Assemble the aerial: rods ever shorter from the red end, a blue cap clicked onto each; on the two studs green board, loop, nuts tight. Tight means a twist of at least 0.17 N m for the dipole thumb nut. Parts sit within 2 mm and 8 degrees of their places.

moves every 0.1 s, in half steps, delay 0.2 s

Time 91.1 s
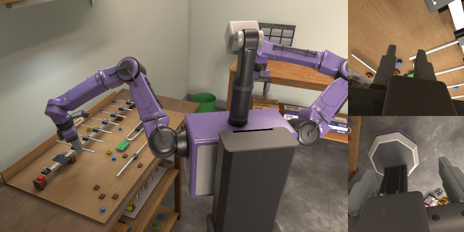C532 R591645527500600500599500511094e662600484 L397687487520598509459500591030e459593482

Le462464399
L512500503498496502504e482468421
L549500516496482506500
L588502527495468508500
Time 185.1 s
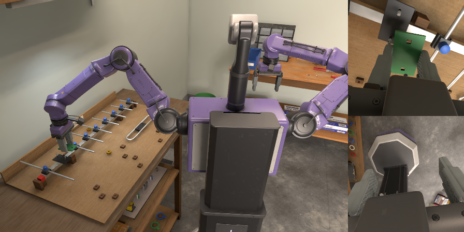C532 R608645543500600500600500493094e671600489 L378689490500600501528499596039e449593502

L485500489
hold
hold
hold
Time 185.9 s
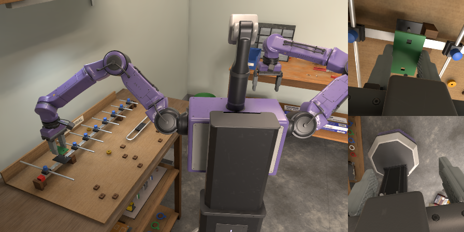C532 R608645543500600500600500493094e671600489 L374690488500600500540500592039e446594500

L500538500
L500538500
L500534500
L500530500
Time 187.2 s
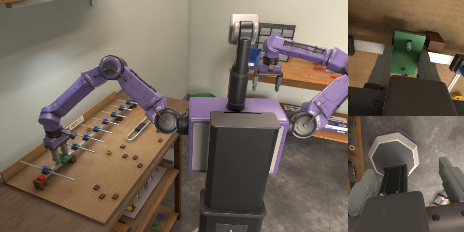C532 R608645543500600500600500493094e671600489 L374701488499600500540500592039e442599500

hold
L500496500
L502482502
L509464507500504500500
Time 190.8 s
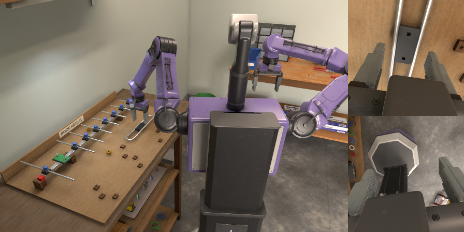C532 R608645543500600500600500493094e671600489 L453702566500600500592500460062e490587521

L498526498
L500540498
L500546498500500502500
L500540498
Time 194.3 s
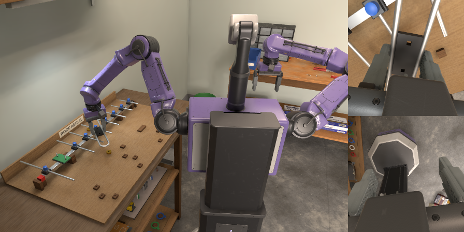C532 R608645543500600500600500493094e671600489 L405689519501600501586499551046e470582507

L415500417500452502500e439524487
L415498415500452502500e436528483
L415498415500452500500
L417500418500452500500
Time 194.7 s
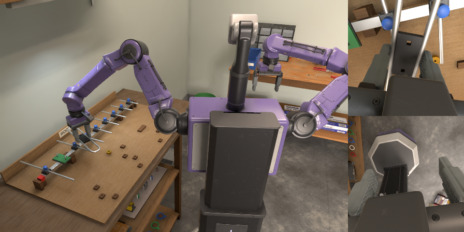C532 R608645543500600500600500493094e671600489 L390688504500600500568500573046e460586505

L424500424500456502500
L437500437498462502500
L454500454498474502500
L472500470498484500500
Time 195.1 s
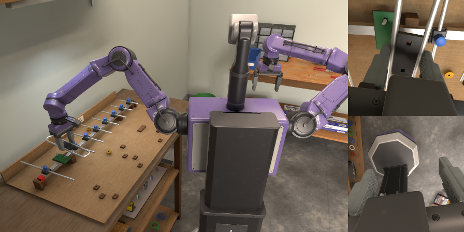C532 R608645543500600500600500493094e671600489 L377689491500600500547500588046e449592501

L487500485500492500500
hold
hold
hold
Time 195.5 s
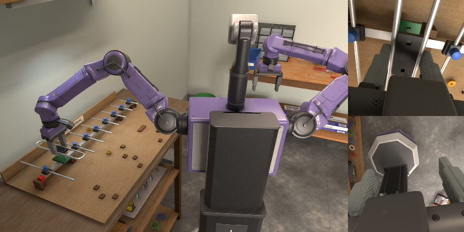C532 R608645543500600500600500493094e671600489 L373689488500600500540500592046e446594500

L500506502500500502500
L498514502
L498526502
L498534500500500502500
L498536500
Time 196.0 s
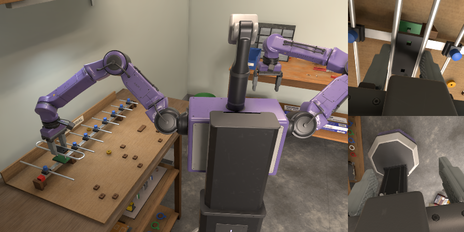C532 R608645543500600500600500493094e671600489 L373690488499600500540500592046e446594500

L500534500
L500532500
L500528500
L500520500
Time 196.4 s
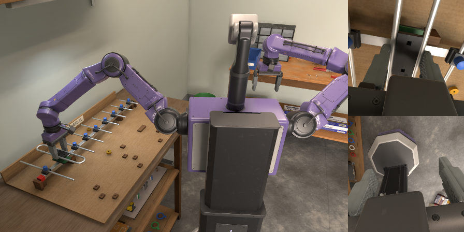C532 R608645543500600500600500493094e671600489 L373696488499600500540500592046e444597500

L500514500
hold
hold
hold
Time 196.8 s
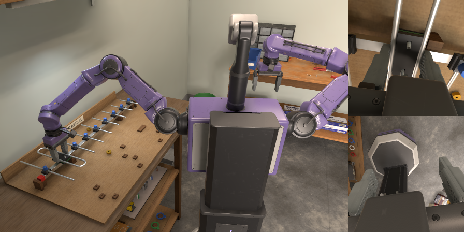C532 R608645543500600500600500493094e671600489 L373700488499600500540500592046e443598500

L500502500500500500511
hold
hold
hold
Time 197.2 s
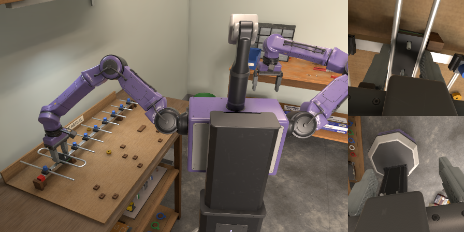C532 R608645543500600500600500493094e671600489 L373700488499600500540500592057e442598500

L500498500
L502486502
L502470506500498500500
L504450526500490500500
L506436552500480500481
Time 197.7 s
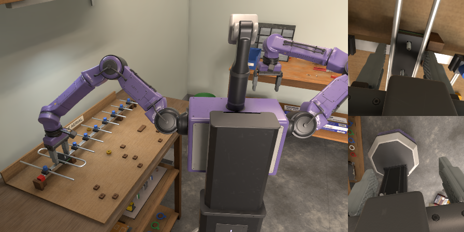C532 R608645543500600500600500493094e671600489 L373699488499600500540500592057e443597500

L510442579500468500500e540488543
L512464599500460500500e536500553
L515486609500456500500e531510556
L513498613502456500500e524516552
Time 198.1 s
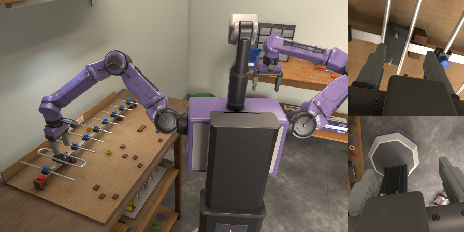C532 R608645543500600500600500493094e671600489 L374689497498600500528501596057e449595506

L515500611502454498500
L513498611502454500500
L515500611502454498500
L515500613502454500500
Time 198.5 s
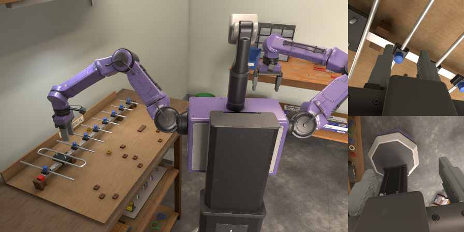C532 R608645543500600500600500493094e671600489 L377689516499600499502501600038e454598515

L515500613502454500500
L513500613500454500500
L513500611500456500500
L515500611502456500500e507540536
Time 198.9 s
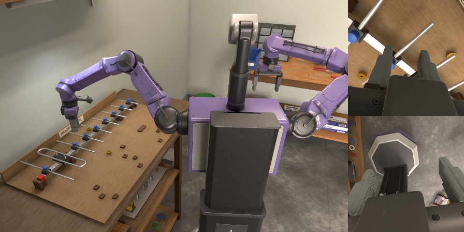C532 R608645543500600500600500493094e671600489 L379689535499600500475500597038e456602521

L514500605502458500500e503542534
L514502597502460500500
L510506575502468500500
L506508552502478500500
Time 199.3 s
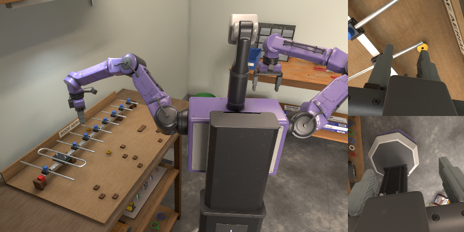C532 R608645543500600500600500493094e671600489 L382689553499600499452500588038e457609527

L502506528502488500500
hold
hold
L500500500500500500500
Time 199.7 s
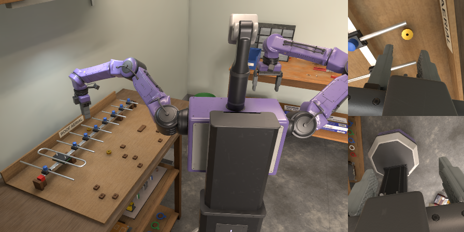C532 R608645543500600500600500493094e671600489 L383690562500600500441500581038e456612528

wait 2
L500512500
L500528500
L500550498
L498568498
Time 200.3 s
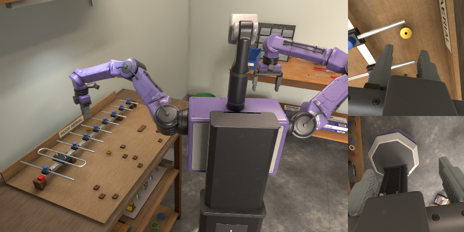C532 R608645543500600500600500493094e671600489 L383691562500600500441500581038e456613529

L498578498
L498580498
L500572498
L500560498
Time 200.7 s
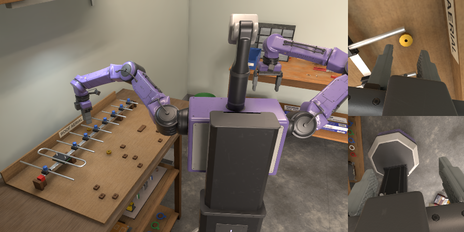C532 R608645543500600500600500493094e671600489 L382702562500600500441500581038e454619530

L500542500
L500526500
L500514500
hold
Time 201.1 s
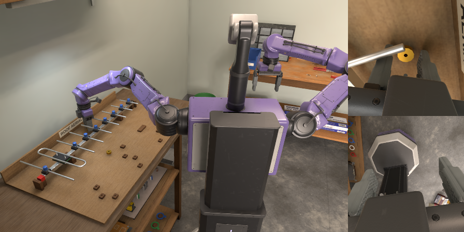C532 R608645543500600500600500493094e671600489 L382712562500600500441500581038e453624530

hold
hold
L500498500500500500461
hold
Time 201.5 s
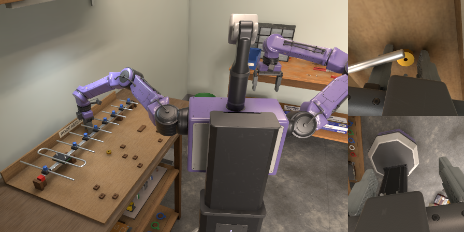C532 R608645543500600500600500493094e671600489 L382713562500600500441500581038e453624531

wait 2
L500498500
L502488500e502500506
L502474500
L500444500
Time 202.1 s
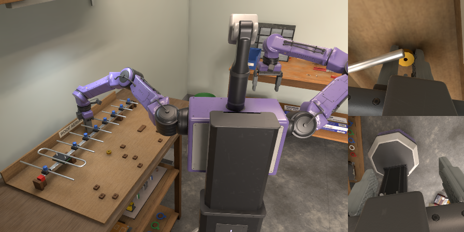C532 R608645543500600500600500493094e671600489 L382713562500600500441500581024e453624531

L500414496500498498500
L497388482500494498500
L493380462500488498500
L489392433500480500500e516432477
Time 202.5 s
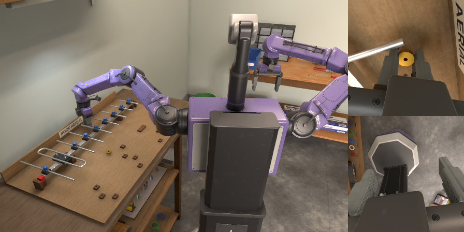C532 R608645544500600500600500493094e671600489 L382703562500600500441500580024e455617529

L482412405498472500500
L477442383498464500500
L474468372498460500500
L473488366500456500500
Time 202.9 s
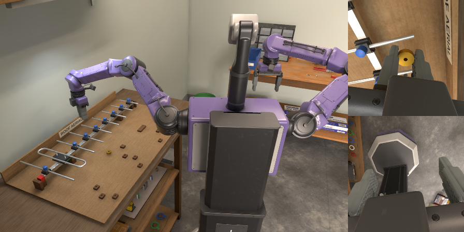C532 R608645543500600500600500493094e671600489 L380685550500600500431500573024e457606525

L473498364500456500500
L473500364500456500500e480488472
L473500362498458500500
L473500362498458500500
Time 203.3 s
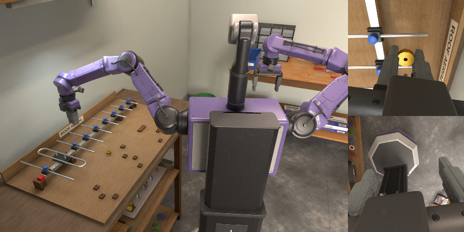C532 R608645543500600500600500493094e671600489 L375683528500600501415500553024e454601519

L475502364498458500500
L476508372500460500500
L479514383500464500500
L483520415498474500500e470516480
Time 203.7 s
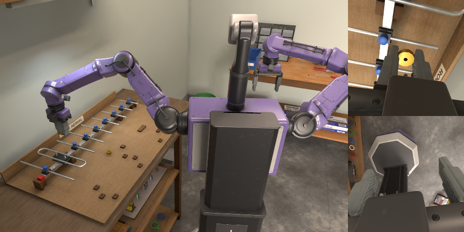C532 R608645543500600500600500493094e671600489 L371683505500600500405500531024e449601513

L490522447498482500500
L494516474
hold
hold
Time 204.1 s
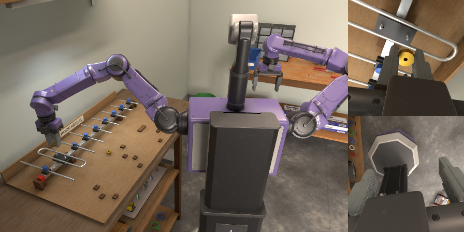C532 R608645543500600500600500493094e671600489 L368686491500600500401500516024e444603510

hold
hold
hold
L500508502
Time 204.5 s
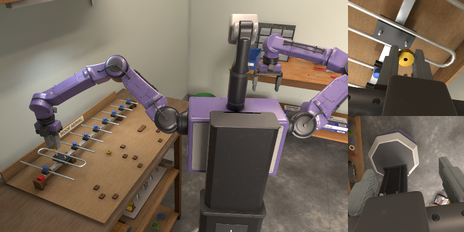C532 R608645543500600500600500493094e671600489 L368687490500600500401500515024e444603510

L500516502
L500530500502500500500
L500538500
L500542500
L500536500
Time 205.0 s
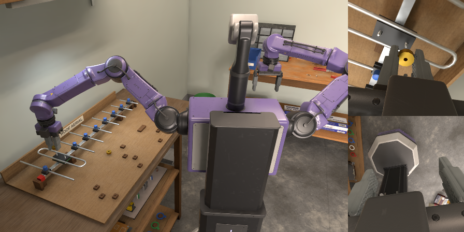C532 R608645543500600500600500493094e671600489 L368690490500600500401500515024e443604509

L500526500
L500516500
L500508500
hold
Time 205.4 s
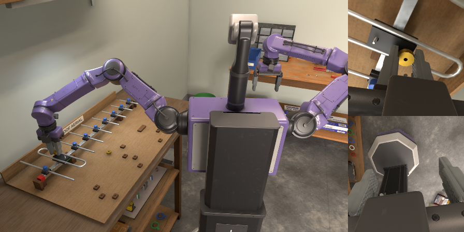C532 R608645543500600500600500493094e671600489 L368696490500600500401500515024e442606509

hold
hold
L500500502500544500504
L500500502500588500500
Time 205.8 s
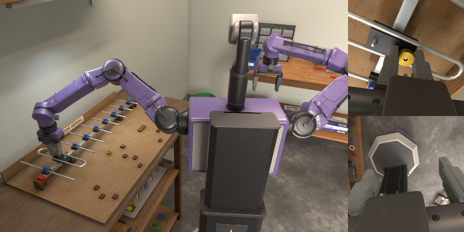C532 R608645543500600500600500493094e671600489 L368696490500600501401500515023e442607509

L500500502500624500500e497490486
L500500500500632500500
L500500500500634500500
L500500500500636500500
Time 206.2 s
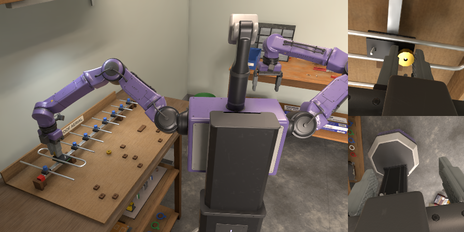C532 R608645543500600500600500493094e671600489 L368696490500600500420500559024e441605507

L500500500500636500500
L500500500500636500500
L500500500500636500500e498488476
L500500500500636500500
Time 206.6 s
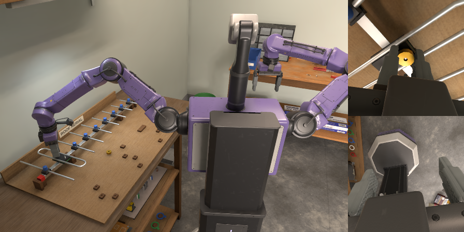C532 R608645543500600500600500493094e671600489 L368697490500600500485500599024e441602503

L500500500500636500500
L500500500500634500500e499492486
L500500500500634500500e500498498
L500500500500636500500e500500504
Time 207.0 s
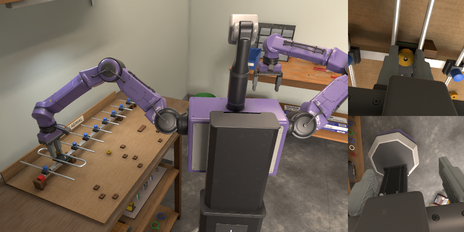C532 R608645543500600500600500493094e671600489 L368697490500600500560500580024e440600498

L500500500498636500500e500500504
L500500500498636500500e502498500
L500500500500636500500e502500502
L500500500500636500500e502500502
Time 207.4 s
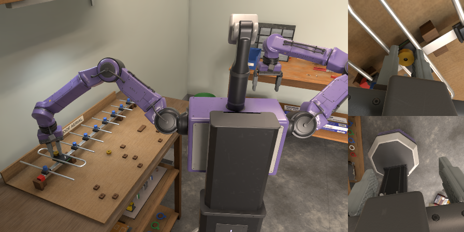C532 R608645543500600500600500493094e671600489 L368697490500600500599500514024e440600499

L500500500500636500500e502498500
L500500500500634500500e502498502
L500498500500634500500
L500498500500628500500e499492484
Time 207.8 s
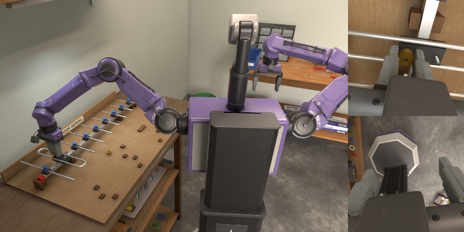C532 R608645543500600500600500493094e671600489 L368697490500600500580500439024e440600499

L500498500500592500500
L500498500500550500500
hold
hold
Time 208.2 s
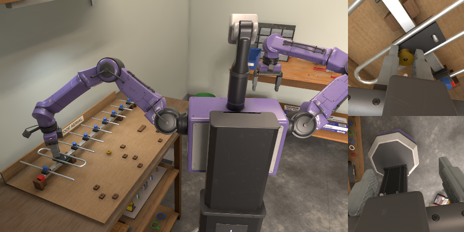C532 R608645543500600500600500493094e671600489 L368697490500600500526500403024e440599497

hold
L500498502500494500510
L500498502500482500500
L502498502500446500500
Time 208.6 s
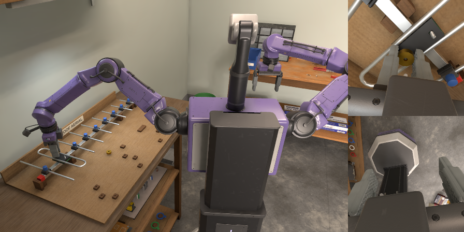C532 R608645543500600500600500493094e671600489 L368697490500600500522500402024e440599496

L502500500500408498500
L500502500502380500500e503516532
L500500498500368500500
L500500500500364500500
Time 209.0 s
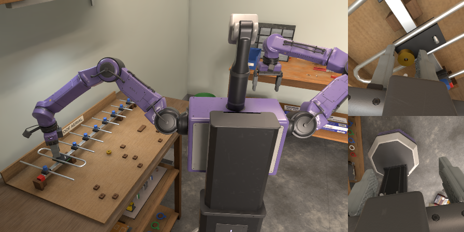C532 R608645543500600500600500493094e671600489 L368696490500600500553500415034e440600499

L500500500500364500500
L500500500500364500500e502518528
L500500500500364500500
L500500500500364500500
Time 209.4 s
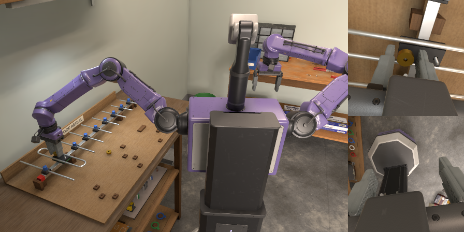C532 R608645543500600500600500493094e671600489 L368697490500600500598500478034e441603504

L500500500500366500500
L500500500500366500500e502518522
L500498500500364500500
L500498500500364500500
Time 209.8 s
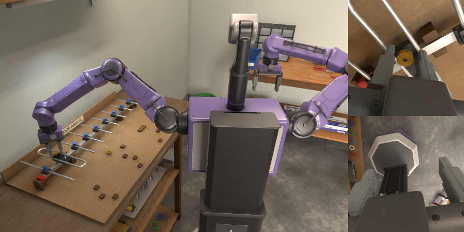C532 R608645543500600500600500493094e671600489 L368697490500600500584500554034e441606508

L500500500500364500500
L500500500500364500500e501516516
L500500500500364500500
L500500500500364500500
